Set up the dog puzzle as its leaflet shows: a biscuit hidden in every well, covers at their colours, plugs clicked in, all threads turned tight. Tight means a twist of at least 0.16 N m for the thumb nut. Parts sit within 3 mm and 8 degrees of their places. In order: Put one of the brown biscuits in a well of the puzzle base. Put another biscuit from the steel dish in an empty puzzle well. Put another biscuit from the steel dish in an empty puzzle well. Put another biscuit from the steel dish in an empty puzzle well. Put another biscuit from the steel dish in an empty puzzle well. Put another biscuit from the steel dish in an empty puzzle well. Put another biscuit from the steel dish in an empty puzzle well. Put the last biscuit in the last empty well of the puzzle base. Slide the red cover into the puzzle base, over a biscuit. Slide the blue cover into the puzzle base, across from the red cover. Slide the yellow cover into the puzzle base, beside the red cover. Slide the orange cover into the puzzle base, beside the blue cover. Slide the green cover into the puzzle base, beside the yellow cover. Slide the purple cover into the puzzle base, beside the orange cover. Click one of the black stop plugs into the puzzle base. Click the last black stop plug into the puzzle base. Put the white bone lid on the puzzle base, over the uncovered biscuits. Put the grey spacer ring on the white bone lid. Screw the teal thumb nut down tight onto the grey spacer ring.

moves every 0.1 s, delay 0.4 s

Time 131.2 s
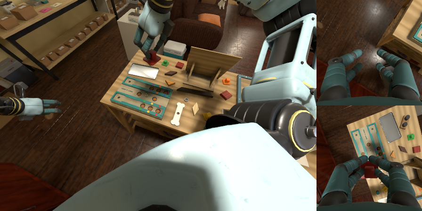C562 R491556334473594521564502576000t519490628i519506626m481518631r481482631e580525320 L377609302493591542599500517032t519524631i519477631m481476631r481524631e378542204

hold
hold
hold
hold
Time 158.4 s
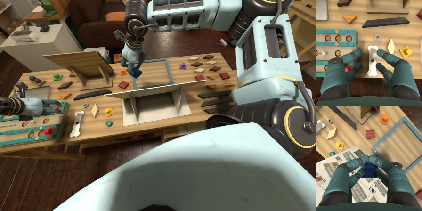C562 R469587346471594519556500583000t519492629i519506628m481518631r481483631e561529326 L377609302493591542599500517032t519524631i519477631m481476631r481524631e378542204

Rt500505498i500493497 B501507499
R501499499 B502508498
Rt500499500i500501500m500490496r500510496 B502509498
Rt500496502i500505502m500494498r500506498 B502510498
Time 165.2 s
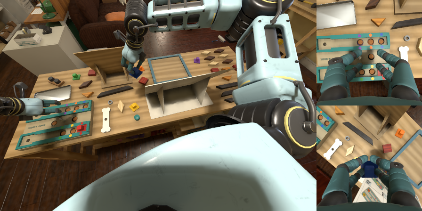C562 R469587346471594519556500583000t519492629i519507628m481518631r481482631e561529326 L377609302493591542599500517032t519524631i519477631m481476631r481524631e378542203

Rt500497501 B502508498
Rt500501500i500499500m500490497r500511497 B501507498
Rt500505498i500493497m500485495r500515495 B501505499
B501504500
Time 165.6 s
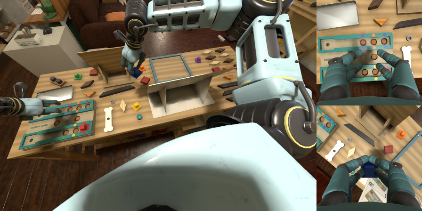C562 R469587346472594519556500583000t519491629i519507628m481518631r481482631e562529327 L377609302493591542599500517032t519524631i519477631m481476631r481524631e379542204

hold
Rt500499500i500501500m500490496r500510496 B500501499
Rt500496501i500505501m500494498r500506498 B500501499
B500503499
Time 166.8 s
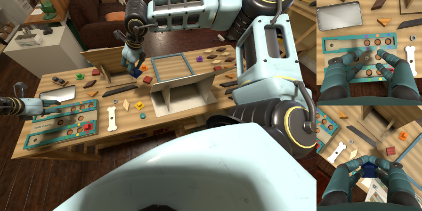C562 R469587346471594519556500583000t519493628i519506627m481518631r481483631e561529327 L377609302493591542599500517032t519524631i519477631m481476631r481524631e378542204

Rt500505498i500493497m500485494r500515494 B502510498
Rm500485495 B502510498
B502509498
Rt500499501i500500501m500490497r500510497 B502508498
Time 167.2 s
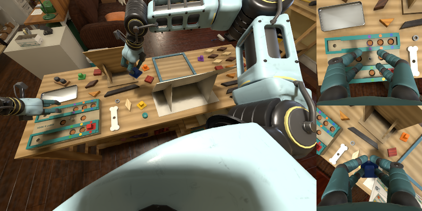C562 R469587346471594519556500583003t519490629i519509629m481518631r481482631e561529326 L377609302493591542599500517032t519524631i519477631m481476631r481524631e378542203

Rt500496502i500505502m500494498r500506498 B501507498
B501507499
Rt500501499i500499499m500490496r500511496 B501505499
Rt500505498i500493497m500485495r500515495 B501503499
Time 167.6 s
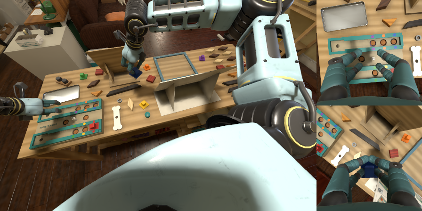C562 R470587346472594519556500583000t519492628i519506628m481518631r481483631e562529327 L377609302493590542599500517032t519524631i519477631m481476631r481524631e379542204

Ri500493497
B500501500
Rt500499500i500501500m500490496r500510496 B500502500
Rt500496501i500505501m500494498r500506498 B501503499
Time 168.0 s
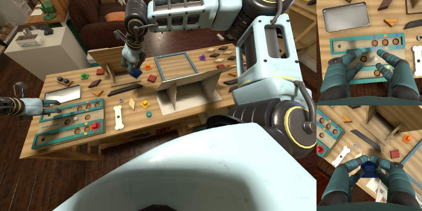C562 R470586346472594519556500583000t519492629i519507628m481518631r481483631e562529327 L377609302493590542599500517032t519524631i519477631m481476631r481524631e379542204

B501504499
Rt500501500i500499500m500490497r500511497 B501506499
Rt500505499i500493498m500485495r500515495 B501508499
B502508498
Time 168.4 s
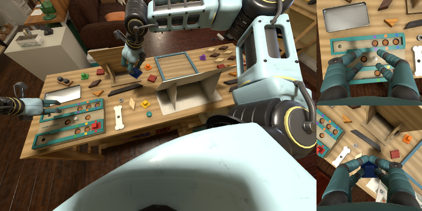C562 R469587346471594519556500583000t519491629i519507628m481518631r481482631e561529326 L377608302493591542599500517032t519524631i519477631m481476631r481524631e378542203

Rt500503499 B502509498
Rt500499500i500501500m500490497r500510496 B502510498
Rt500497501i500505501m500494498r500506498 B502510498
Rt500497501 B502510498
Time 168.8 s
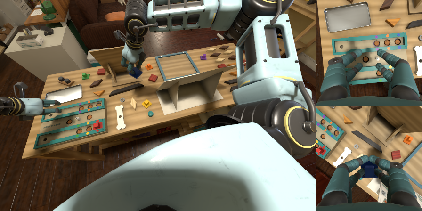C562 R469587346472594519556500583000t519492629i519506628m481518631r481483631e562529327 L377609302493591542599500517032t519524631i519477631m481476631r481524631e379542204

Rt500501500i500499500m500489497r500511497 B502510498
Rt500504498i500493498m500485495r500515495 B502509498
B502508498
B502508498
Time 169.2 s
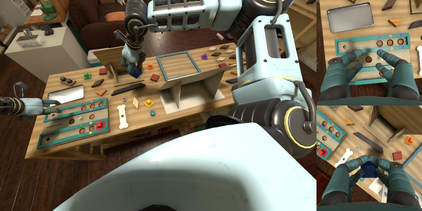C562 R469587346471594519556500583003t519490630i519509629m481518631r481482631e562529326 L377609302493591542599500517032t519524631i519477631m481476631r481524631e379542204

Rt500499500i500501500m500490496r500510496 B501507498
Rt500497501i500505501m500494498r500506498 B501506499
B501504500
Rt500501500i500499499m500489496r500511496 B501503500
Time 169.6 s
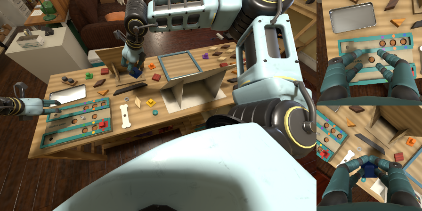C562 R469587346472594519556500583000t519492629i519505628m481518631r481483631e562529327 L377609302493591542599500517032t519524631i519477631m481476631r481524631e378542204

Rt500504498i500493497m500485494r500515494
Rm500485495
Rt500503499 B500502499
Rt500500501i500501501m500490497r500510497 B501504499
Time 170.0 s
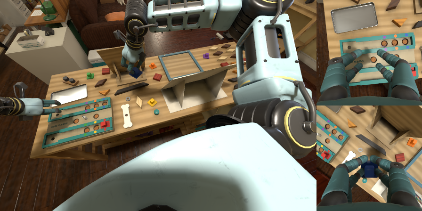C562 R470587346472594519556500583002t519490629i519509629m481518631r481482631e562529327 L377609302493590542599500517032t519524631i519477631m481476631r481524631e379542204

Rt500497501i500505502m500494498r500506498 B501505499
Rt500497501 B501506499
Rt500501500i500499500m500489497r500510497 B501508498
Rt500504498i500493497m500485494r500515494 B502509498
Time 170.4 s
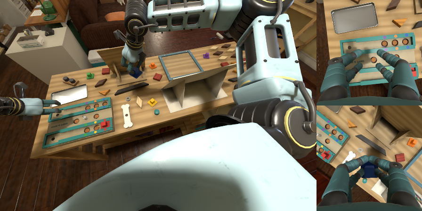C562 R469587346471594519556500583000t519492629i519506628m481518631r481483631e561529326 L377608302493591542599500517032t519524631i519477631m481476631r481524631e378542203

B502509498
Ri500496498m500486495 B502510498
Rt500499501i500501501m500490497r500510497 B502510498
Rt500497502i500505502m500495498r500506498 B502510498
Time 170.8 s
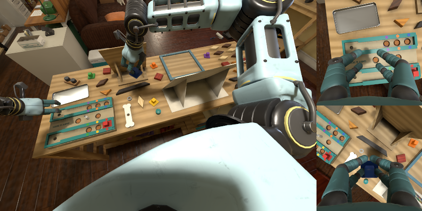C562 R469587346471594519556500583000t519492629i519507628m481518631r481482631e561529326 L377609302493591542599500517032t519524631i519477631m481476631r481524631e378542204

B502510498
Rt500501500i500499500m500489497r500511497 B502509498
Rt500505498i500493497m500485495r500515495 B502508498
B502507498
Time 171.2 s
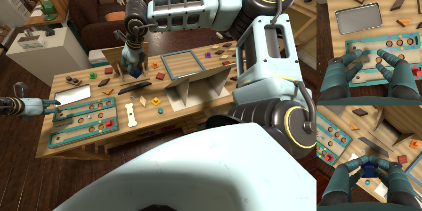C562 R469587346472594519556500583000t519491629i519507628m481518631r481482631e562529326 L377609302493591542599500517032t519524631i519477631m481476631r481524631e379542204

Ri500496498 B501506498
Rt500499500i500501500m500490497r500510497 B501505499
Rt500496501i500505501m500494498r500506498 B501504500
hold
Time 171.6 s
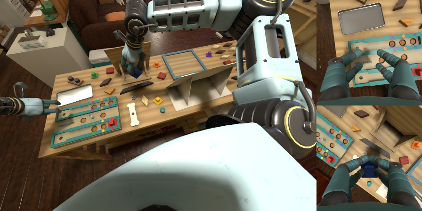C562 R469587346472594519556500583000t519493629i519506628m481518631r481483631e562529327 L377609302493591542599500517032t519524631i519477631m481476631r481524631e379542204

Rt500501499i500498499m500489496r500511496
Rt500505498i500493497m500485494r500515494 B500501499
Rm500485495 B500503499
B501505499
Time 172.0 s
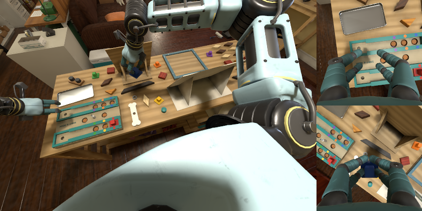C562 R470587346472594519556500583003t519490630i519509629m481518631r481482631e562529327 L377609302493590542599500517032t519524631i519477631m481476631r481524631e379542204

Rt500499501i500502501m500491497r500509497 B501506499
Rt500496501i500505502m500494498r500505498 B502507498
Rt500497501 B502508498
Rt500501500i500498500m500489497r500511497 B502509498
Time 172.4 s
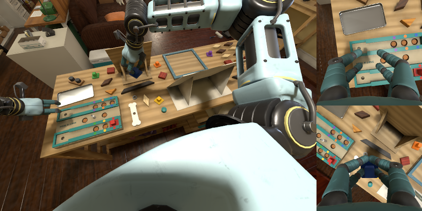C562 R469587346471594519556500583000t519493628i519506627m481518631r481483631e561529326 L377608302493591542599500517032t519524631i519477631m481476631r481524631e378542203

Rt500505499i500493498m500485495r500515495 B502510498
Rt500505498i500493497 B502510498
B502510498
Rt500499500i500501500m500491497r500509497 B502510498
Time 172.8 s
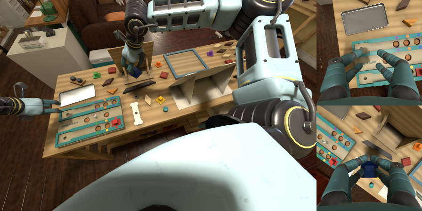C562 R469587346472594519556500583003t519490629i519509629m481518631r481482631e561529326 L377609302493591542599500517032t519524631i519477631m481476631r481524631e378542203

Rt500496501i500505502m500494498r500506498 B502510498
B502509498
Rt500499500i500501500m500492497r500509497 B502508498
Rt500504499i500494497m500487495r500514495 B501507499
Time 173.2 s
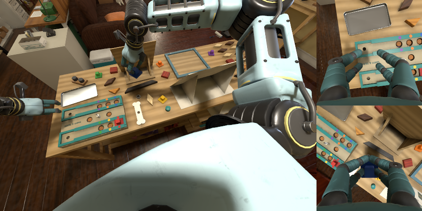C562 R469587346471594519556500583000t519492629i519506628m481518631r481482631e562529327 L377609302493590542599500517032t519524631i519477631m481476631r481524631e379542204

Rt500505499i500493497m500485495r500515495 B501505499
Rt500504499m500486495 B501504499
hold
Rt500497501i500505502m500494498r500506498
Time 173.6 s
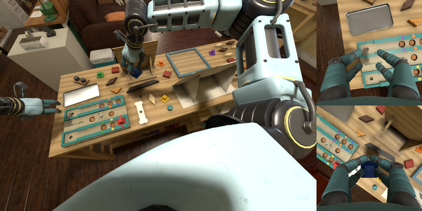C562 R469587346472594519556500583001t519491629i519508628m481518631r481482631e562529326 L377609302493591542599500517032t519524631i519477631m481476631r481524631e379542203

B500501500
Rt500497501
Rt500502499i500497499m500489497r500511496 B500502499
Rt500505498i500492497m500485495r500515495 B501503499
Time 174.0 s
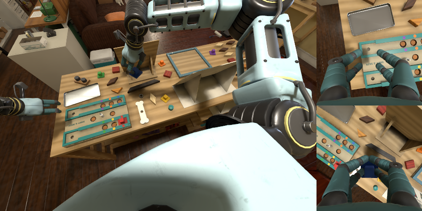C562 R469587346472594519556500583000t519491629i519507628m481518631r481482631e562529326 L377609302493591542599500517032t519524631i519477631m481476631r481524631e379542204

Ri500493497 B501505499
Rm500486495 B501506499
Rt500499500i500501500m500491497r500509497 B501507499
Rt500496501i500505501m500495498r500506498 B502507499
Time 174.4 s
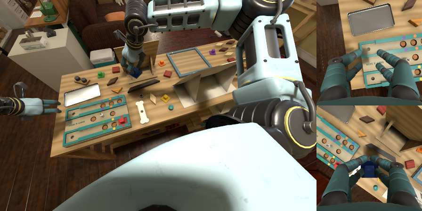C562 R469587346471594519556500583000t519492629i519507628m481518631r481482631e561529327 L377609302493590542599500517032t519524631i519477631m481476631r481524631e378542204

B502508498
Rt500501500i500498500m500489497r500511496 B502509498
Rt500505499i500493498m500485495r500515495 B502510498
B502510498
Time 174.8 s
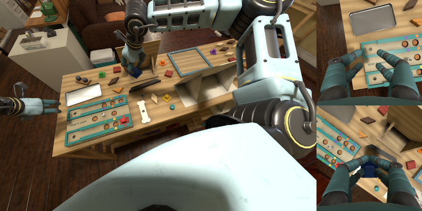C562 R469587346472594519556500583000t519491629i519507628m481518631r481482631e562529327 L377609302493591542599500517032t519524631i519477631m481476631r481524631e378542204

Rt500503499i500496498 B502511497
Rt500499500i500502500m500491497r500509497 B502512497
Rt500497501i500505501m500494498r500506498 B503513497
Rt500497501 B503514497
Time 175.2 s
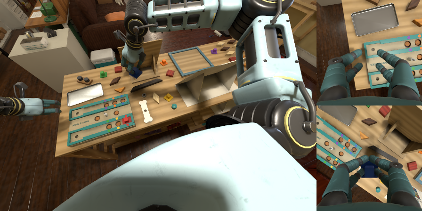C562 R469587346471594519556500583000t519492629i519506628m481518631r481483631e561529326 L377609302493591542599500517032t519524631i519477631m481476631r481524631e378542203

Rt500501499i500498499m500489496r500511496 B503514497
Rt500504498i500493498m500485495r500515495 B503515497
B503515497
B503516497
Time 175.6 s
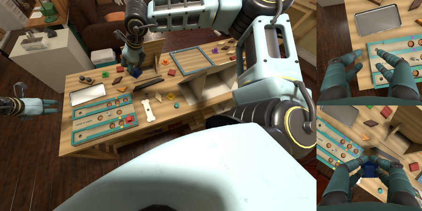C562 R469587346471594519556500583003t519490630i519509629m481518631r481482631e561529327 L377609302493590542599500517032t519524631i519477631m481476631r481524631e378542204

Rt500499501i500502501m500491497r500509497 B503516497
Rt500497502i500505502m500494499r500506498 B503516496
Rt500497501 B504516496
Rt500501499i500498499m500489496r500511496 B504517497
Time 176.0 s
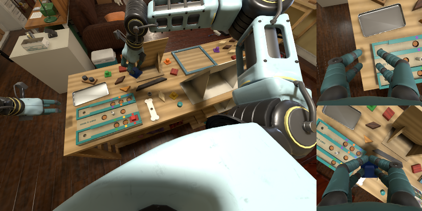C562 R469587346471594519556500583000t519492628i519505628m481518631r481483631e561529326 L377609302493591542599500517032t519524631i519477631m481476631r481524631e378542203

Rt500505498i500493497m500485495r500515495 B504517497
Rm500485494 B503517496
Ri500496498 B503518496
Rt500499501i500501501m500491497r500509497 B504518496
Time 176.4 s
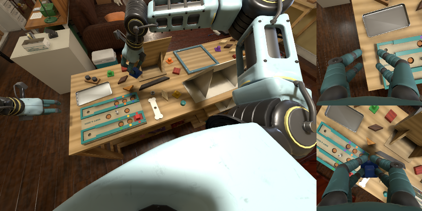C562 R469587346471594519556500583002t519490630i519509629m481518632r481483631e561529326 L377609302493591542599500517032t519524631i519477631m481476631r481524631e378542204

Rt500496501i500505502m500494498r500506498 B504517496
Rt500497501 B503517497
Rt500501499i500498499m500489496r500511496 B503517497
Rt500505498i500493497m500485495r500515495 B504517496
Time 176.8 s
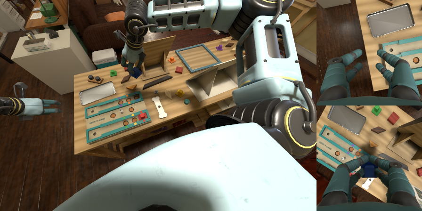C562 R469586346471594519556500583000t519492629i519506628m481518631r481483631e561529327 L377609302493590542599500517032t519524631i519477631m481476631r481524631e378542204

B504517496
B503516497
Rt500499501i500501500m500491497r500509497 B503516497
Rt500496501i500505501m500494498r500506498 B503515496
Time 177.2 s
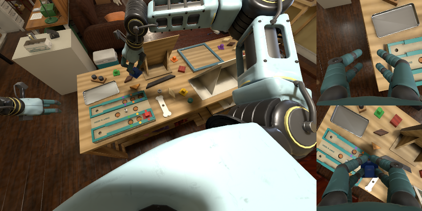C562 R469587346471594519556500583000t519492629i519507628m481518631r481483631e561529327 L377609302493591542599500517032t519524631i519477631m481476631r481524631e378542204

Rt500497501 B503515496
Rt500501499i500498499m500489496r500511496 B503515497
Rt500505498i500493497m500485495r500515494 B503514497
B503513497
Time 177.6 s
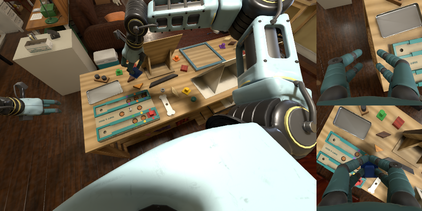C562 R469587346472594519556500583000t519491629i519507628m481518631r481482632e562529327 L377609302493590542599500517032t519524631i519477631m481476631r481524631e379542204

B503513498
Rt500499501i500501501m500491497r500509497 B503512498
Rt500496501i500505502m500494498r500505498 B502511498
Rt500497501 B502510498
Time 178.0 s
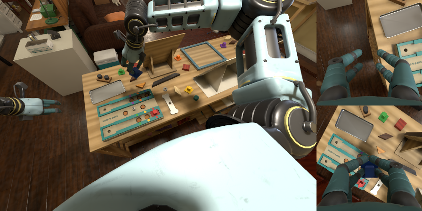C562 R470587346472594519556500583000t519492628i519506627m481518631r481483631e562529327 L377609302493591542599500517032t519524631i519477631m481476631r481524631e379542204

Rt500501499i500499499m500489496r500511496 B502510498
Rt500505498i500493497m500485495r500515495 B502509498
B501508498
B501507498
